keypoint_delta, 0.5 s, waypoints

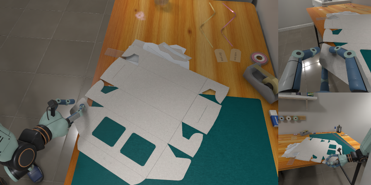R -221 710 438, 42 39 82, 67 49 -57, 29, tips 0 -23 147, 20 11 147, -20 12 146. Camera 720, 0 82 58, 100 0 0

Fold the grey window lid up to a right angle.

R501500505507504495495495505t500505500i495498500m503498500
